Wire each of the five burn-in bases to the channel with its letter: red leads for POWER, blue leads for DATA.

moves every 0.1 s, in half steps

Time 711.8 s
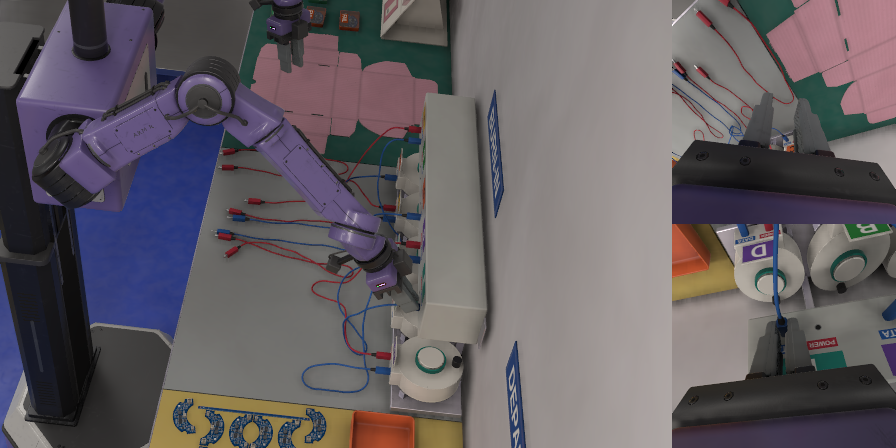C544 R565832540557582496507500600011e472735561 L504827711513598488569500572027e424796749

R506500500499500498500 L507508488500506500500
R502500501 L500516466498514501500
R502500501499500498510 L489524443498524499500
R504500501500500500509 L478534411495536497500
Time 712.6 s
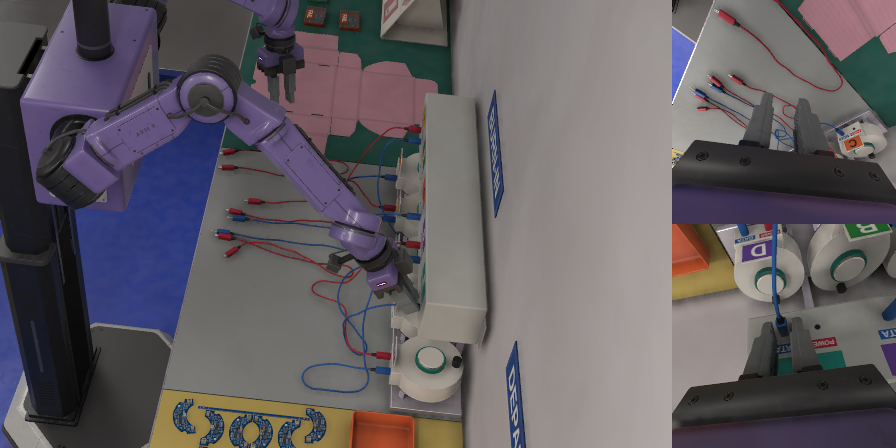C544 R564831540557582496507500600020e470734561 L499837686509598480590500543027e429790750

R438494502 L461552355489560497500e613326479
R404490501500498500500 L460554360489560499500e639324448
R377488495501494504500 L459556356489560499500
R353488483501484510500 L458554354487562500500
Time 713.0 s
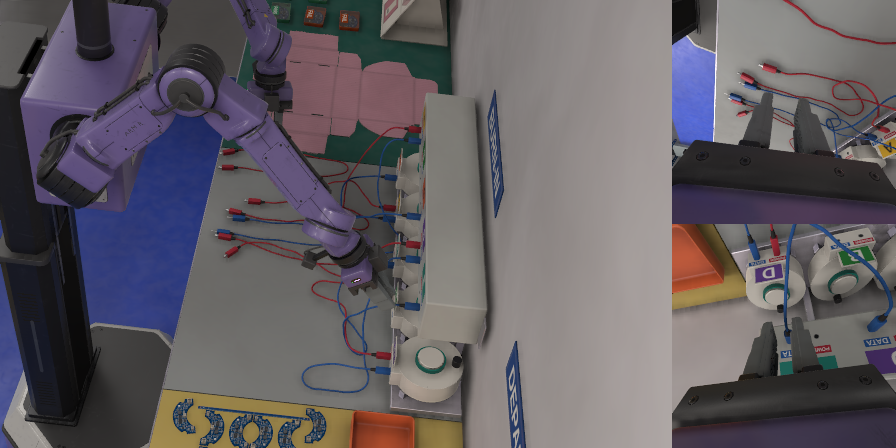C544 R551830540557582496506501600020e462725554 L492846663502596474600500509027e451762743

R338490467501474516503 L458554352487562500500
R338492446499462525500 L456552352488562502500e640496383
R343496430497454530503e423462465 L456554352488562502500
R356498416494448535500e445474485 L457552356489562503500
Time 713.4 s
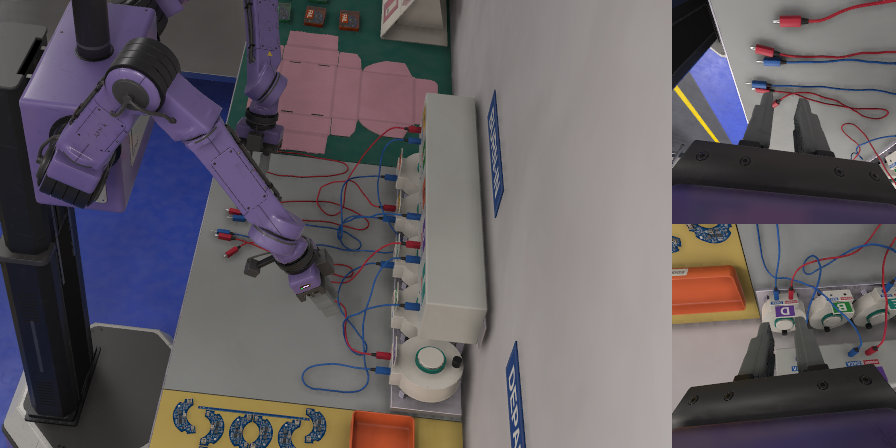C544 R524828532547588505487501599026e446715542 L485855638491595470596501474027e475757724

R364498409492444536500e462482491 L459550364487560504500
R374496406490444536500 L462544380489558503500
R378496407487448533500 L468538401489554503500
R396496418488456529500 L478534433491544505500
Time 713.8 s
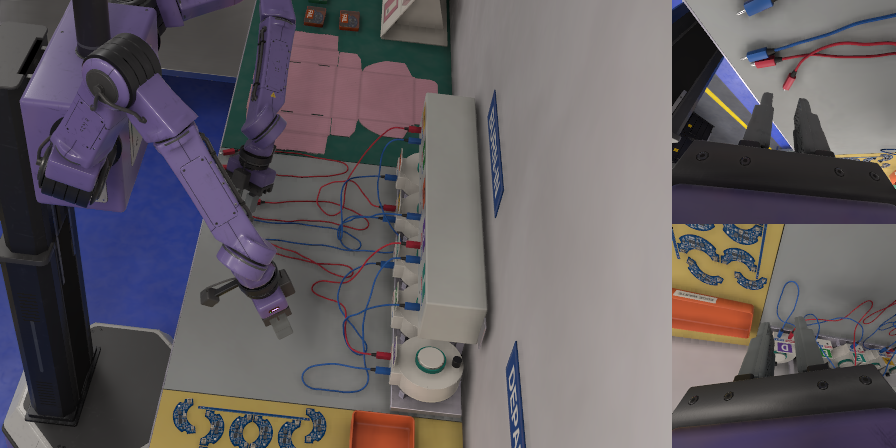C544 R503828517527596512457500590026e440713540 L479863618478593470582501442027e489765704

R415496433488464522500 L486534460493534504500
R445496456490476516500 L493530483496520501500
R467498474493486511500 L498524494498510501500
L500514500
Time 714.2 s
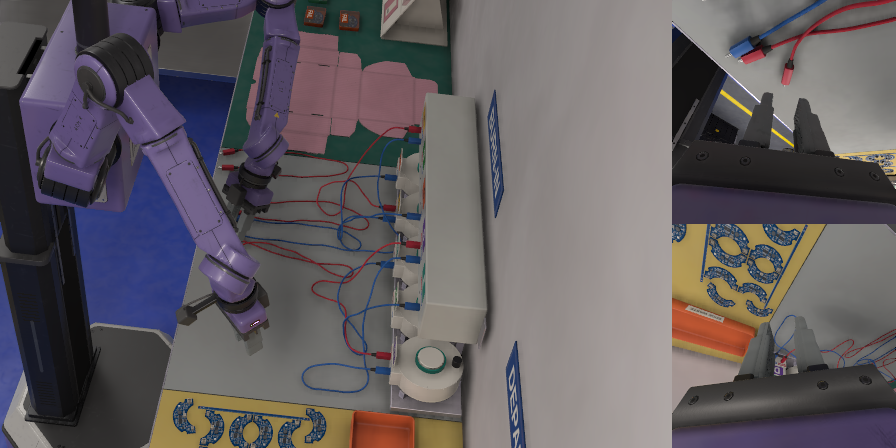C544 R492827509516598511443500582026e438712539 L477868613472592471572500431027e492772699

R494500493 L500508500
hold
hold
hold
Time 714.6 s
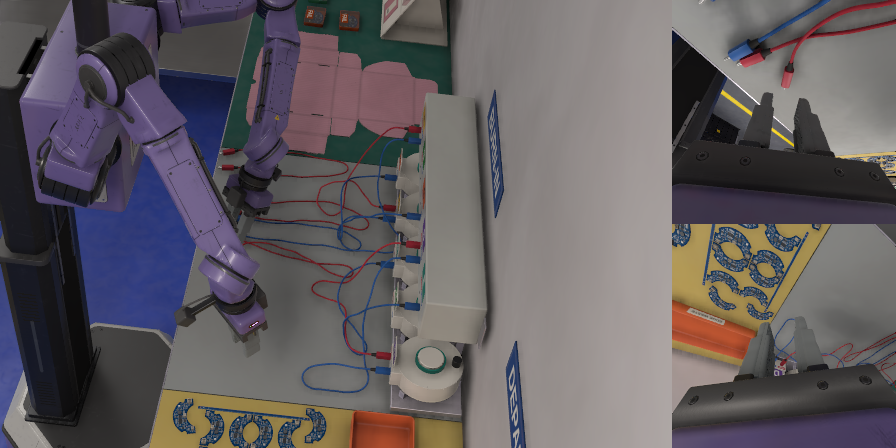C544 R491827508514599510441500581026e438712539 L477870613472591471572500430027e492773698

L500500500498500501500
L502504501495500504497
L502512501488500510500
L503524503484500515496
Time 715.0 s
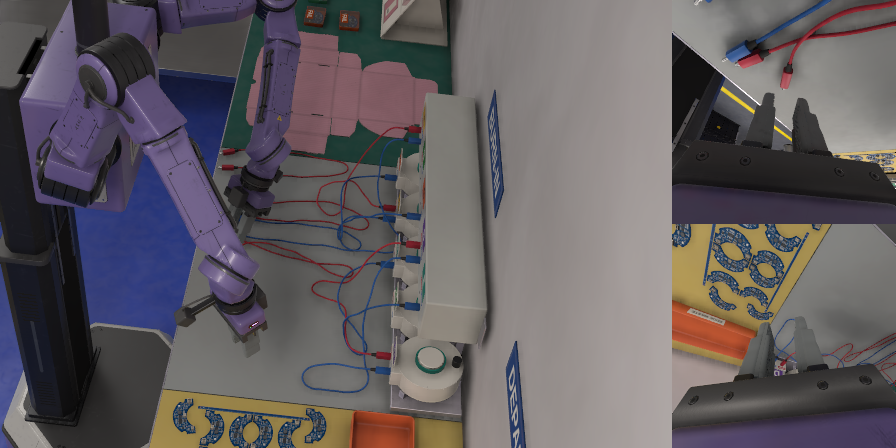C544 R491827508514599510441500581026e438712539 L477871613469589468572500430022e492775700

L503534503480500518500
L504542505482500518500
L503542503487500512500e487562520
L501538502492500507500
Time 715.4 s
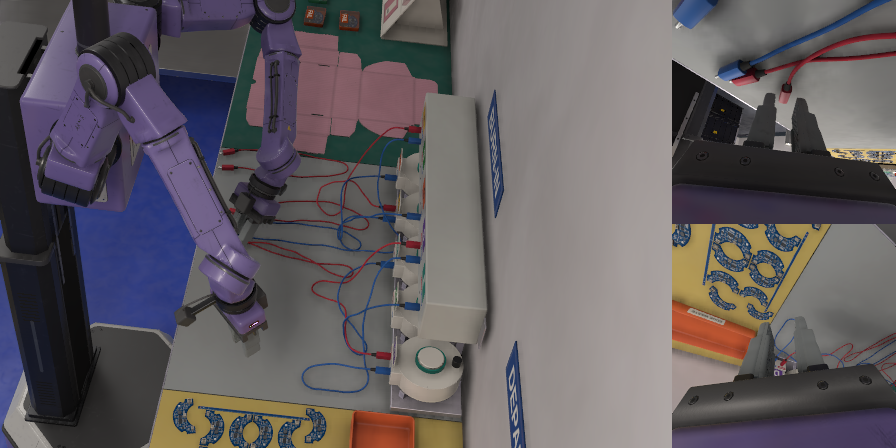C544 R491827508514599510441500581026e438712539 L478877613461583460572500430022e490786705

L500526500
L500516500
L500508500500500500500
L500502500500500500478
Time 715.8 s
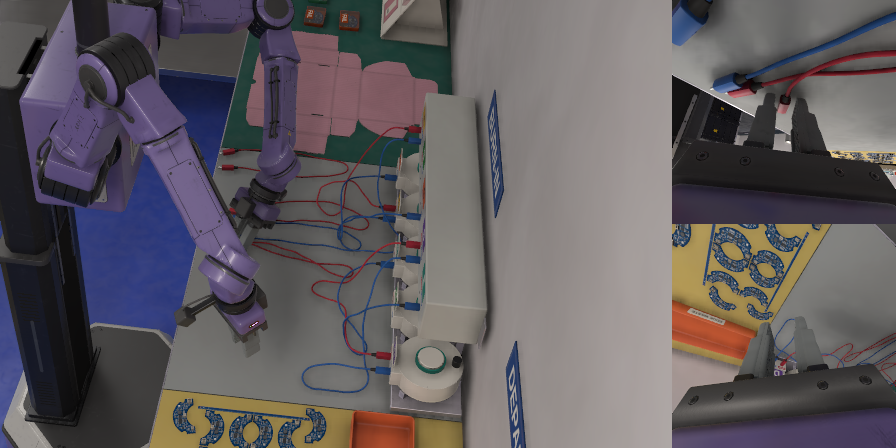C544 R491827508514599510441500581026e438712539 L478880613460582459572500430022e489789706

hold
hold
hold
hold
Le510472484
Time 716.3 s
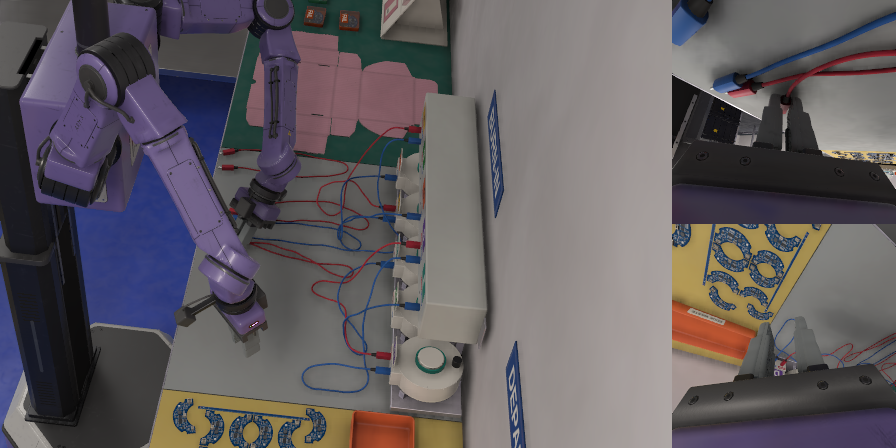C544 R491827508514599510441500581026e438712539 L478880613460582459572500430011e489789706

Le519446465
Le525426444
Re501500502 Le521424437
Le517430437
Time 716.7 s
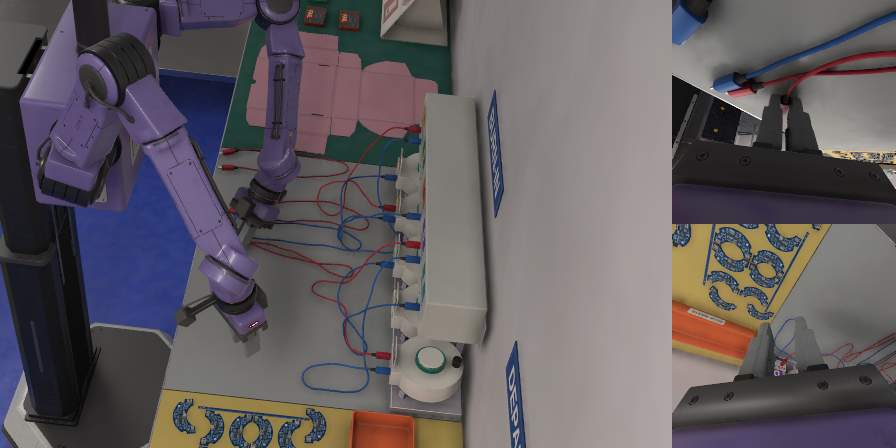C544 R491827508514599510441500581026e438712539 L478880613460582459572500430011e492779698

Le511436438
Le507444439
Le503450441
Le501458441
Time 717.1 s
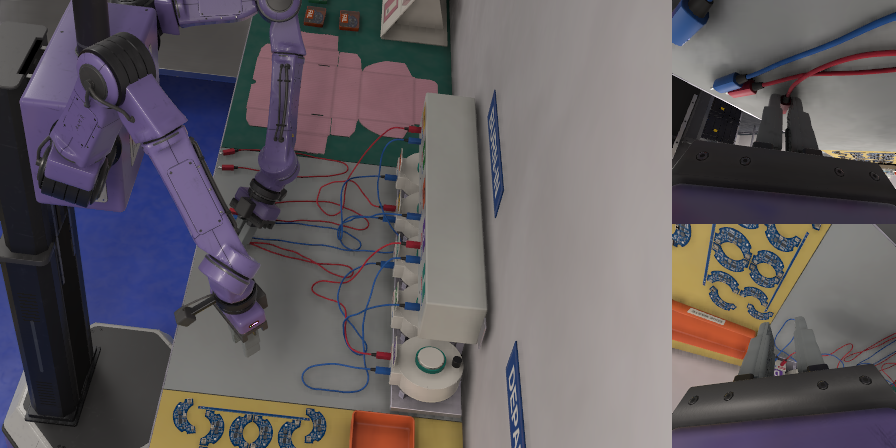C544 R491827508514599510441500581026e438712540 L478880613460582459572500430011e494769688

Le498460444
Le496464445
Le494466445
Le493470448
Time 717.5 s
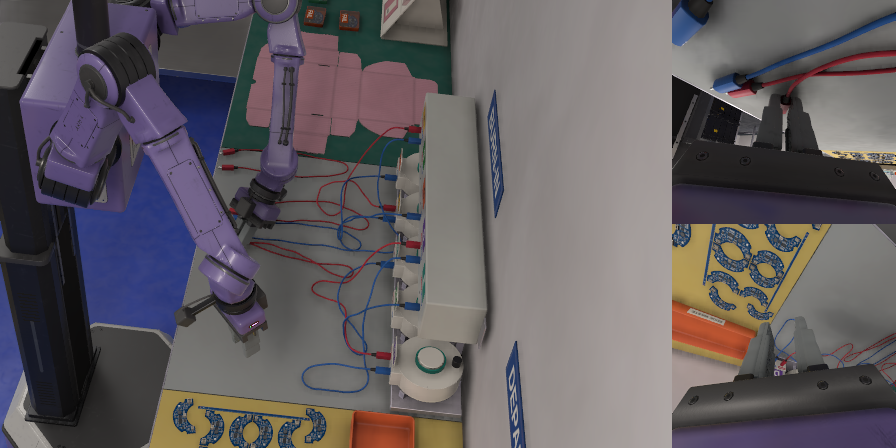C544 R491827508514599510441500581026e438712540 L478880613460582459572500430011e493763679

L500492500
L500484500
L502458499500498500500
L504434501500496500500
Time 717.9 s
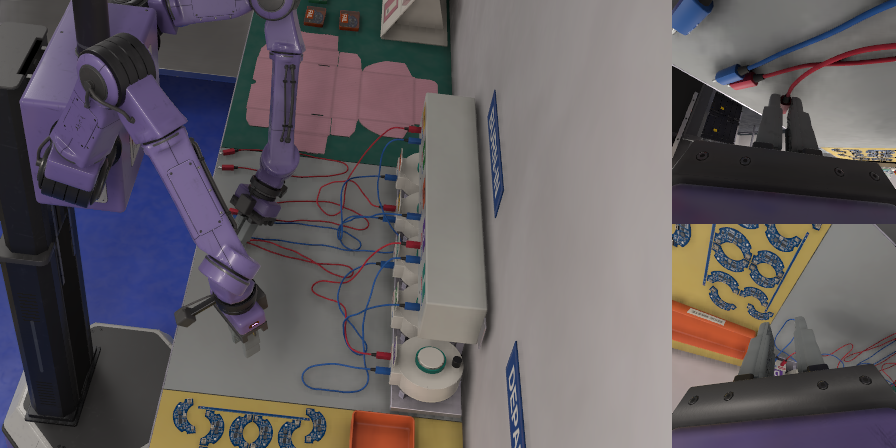C544 R491827508514599510441500581026e438712539 L478876613460582459572500430011e492758675

L522418498500482500500
L542420494501466502500
L573436486501440502500
L602452484499418502500
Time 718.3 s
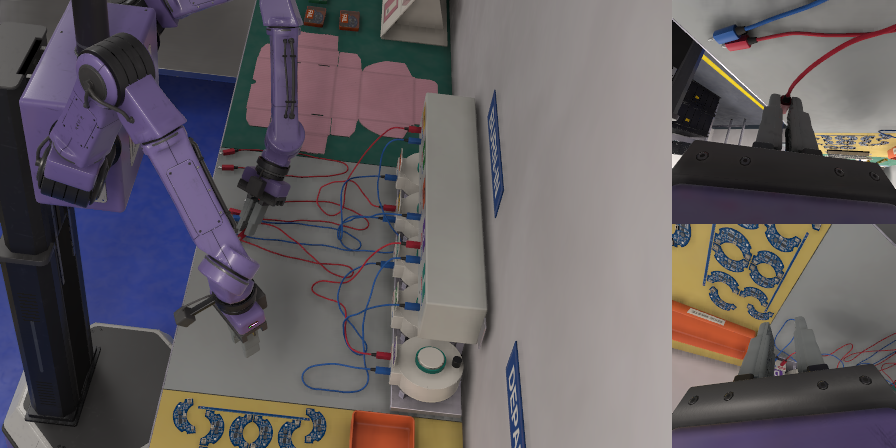C544 R491827508514599510441500581026e438712539 L486864612471582451586500448011e488748680

L625466484498400501500
L638470486500390500500
L643472489499386498500
L643472491501384498500
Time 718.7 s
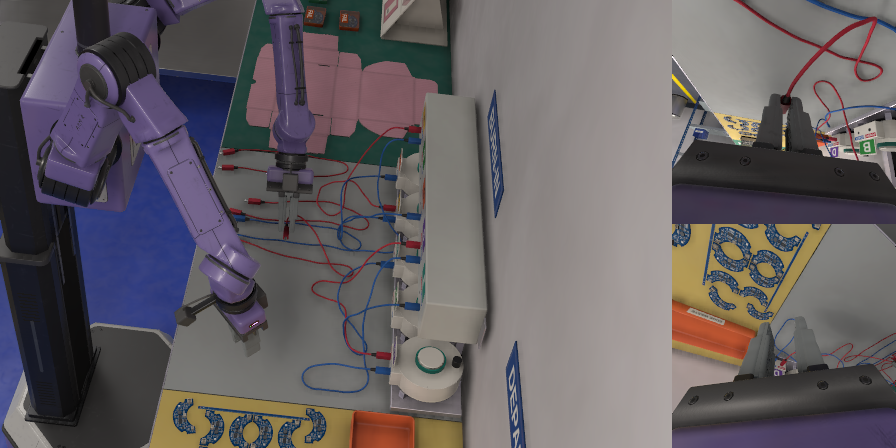C544 R491827508514599510441500581026e438712539 L509858610505582443600500509011e487746686

L643472495499384498500e498494488
L643472497500384500500e500494466
L642472499500384500500e500494444
L636474501502384499500e499496419
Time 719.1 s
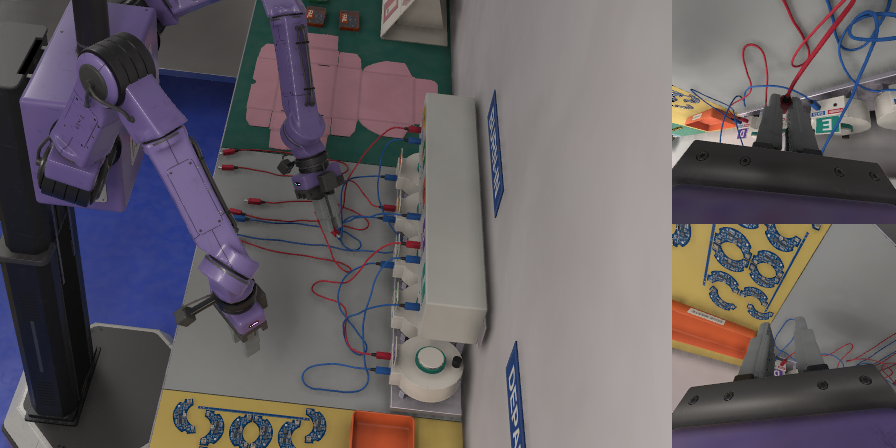C544 R491827508514599510441500581026e438712539 L533854609539582458572501569011e487744682

L620476502501388498500e495498406
L599480504501394498500e495508407
L576498504501412498500e505530427
L562518504500430500500e513548446
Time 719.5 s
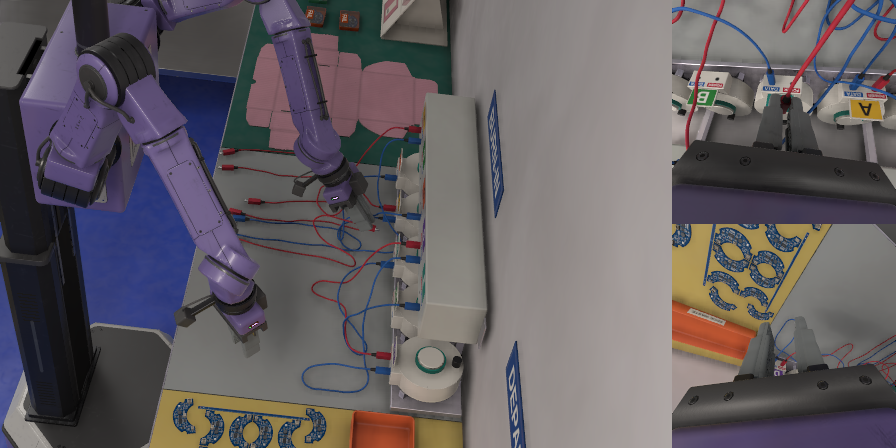C544 R491827508514599510441500581026e439712539 L549851610556582488522500598011e486745667

L543548504500456500500
L530570502500476500500
L515580500
L506576498
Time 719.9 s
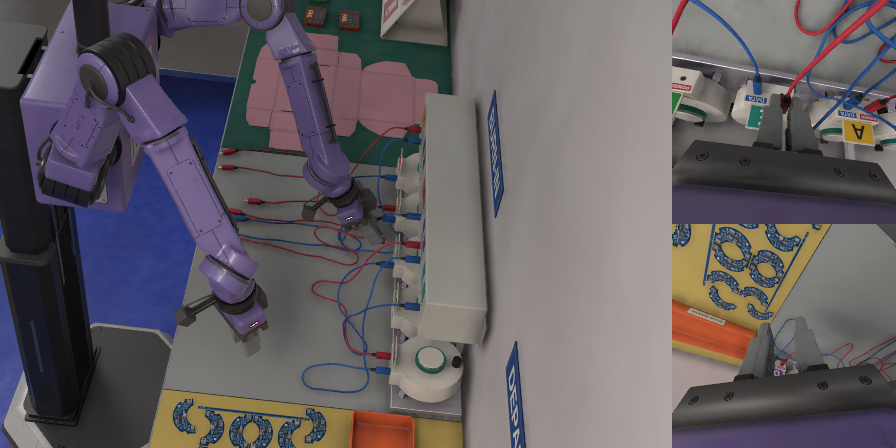C544 R491827508514599510441500581026e438712540 L554862610557582496506500600011e489756661

L501558498
L500538500
L500518500
hold
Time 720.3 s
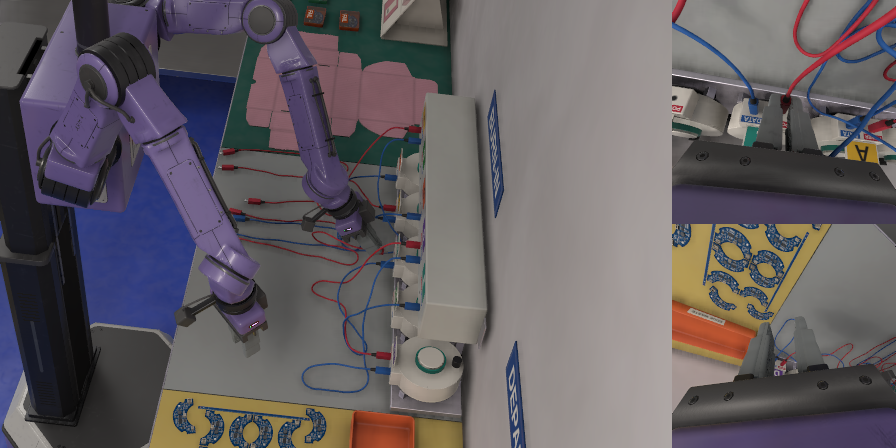C544 R491827508514599510441500581026e438712540 L555869610557582496507500600011e491762659

hold
hold
L500500500499500498500
L504502501499500496500
L511502501
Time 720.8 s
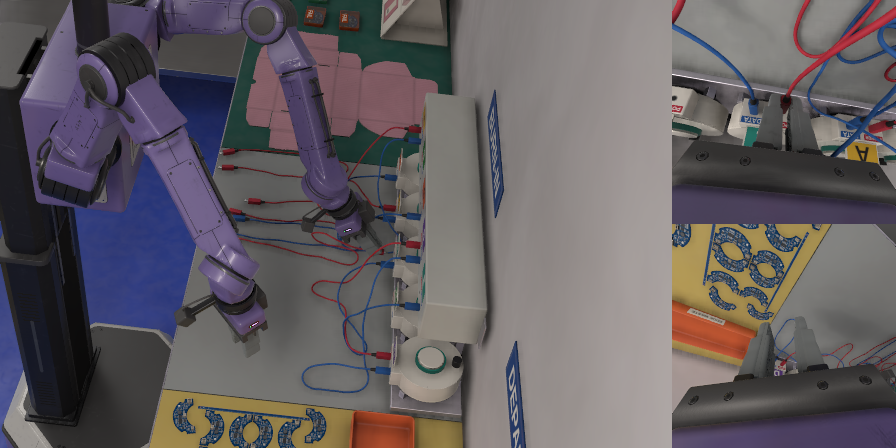C544 R491827508514599510441500581026e438712540 L555869610558581496507500600011e491762659

L516502499
L518500499
L518500499
L521498500
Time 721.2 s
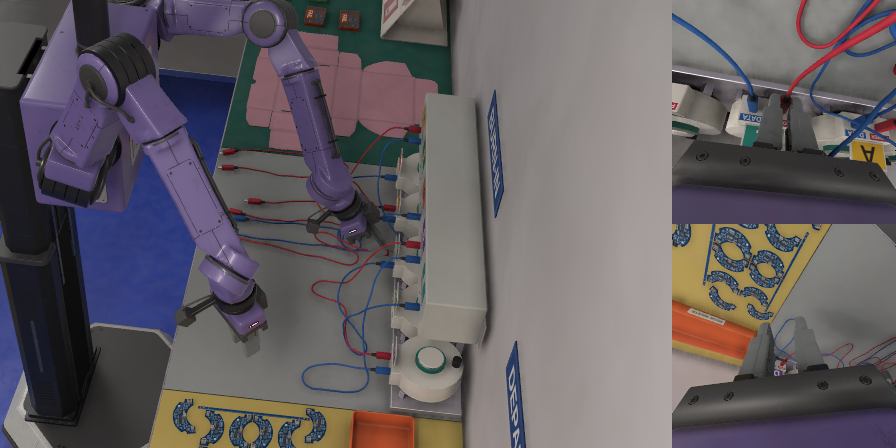C544 R491827508514599510441500581026e438712540 L558869610558581496507500600011e491764659

L523500499501500498500
L525500501
L532500501
L534500500498500494500
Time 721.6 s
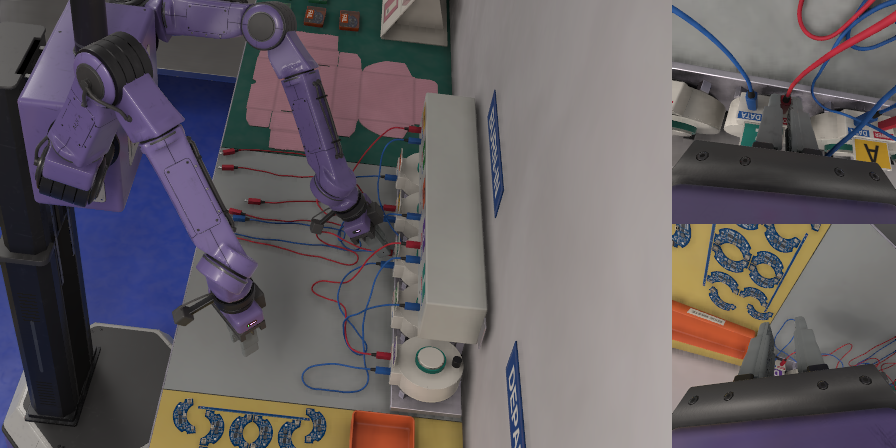C544 R490827508514598510441500581026e438712540 L560869610558581496507500600011e491766659

L538502501499500490500
L532502501500500492500
hold
L530500502499500496500
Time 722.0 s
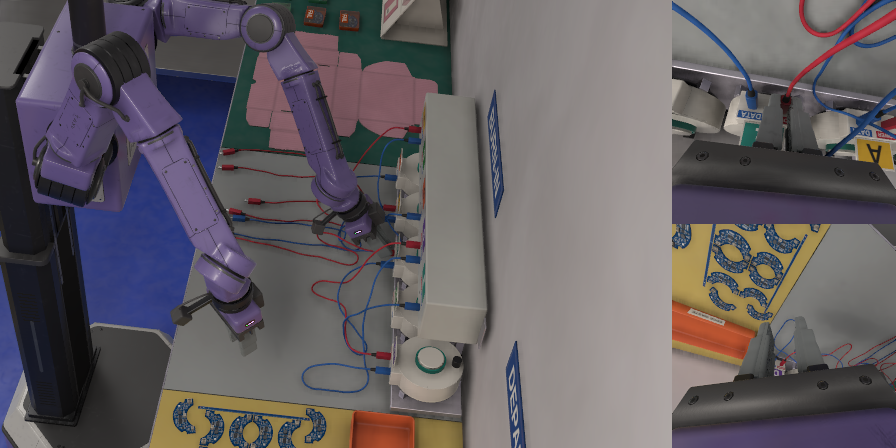C544 R490827508514598510441500581026e438712540 L560869610559581496507500600011e491767659

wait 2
L530500502500500494500
hold
L528500502
L517500501501500496500
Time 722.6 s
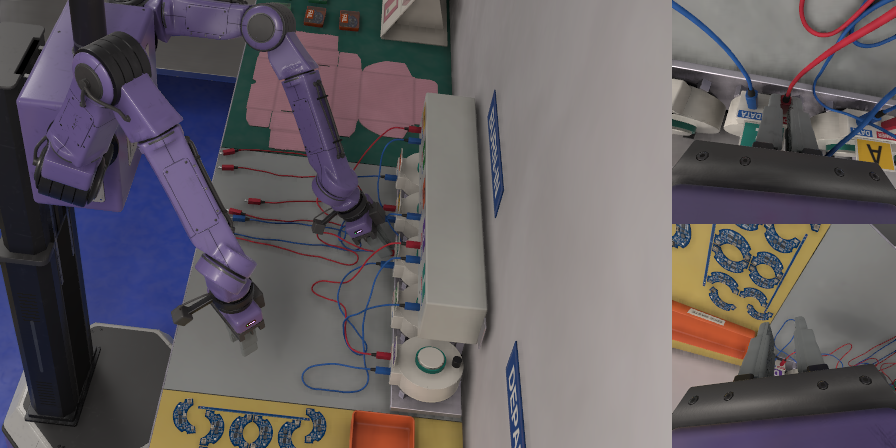C544 R490827508514598510441500581026e438712540 L560869610559581496507500600011e491767659

L504498501499500498500
L502498499500500500500
L502498499500500500515
hold
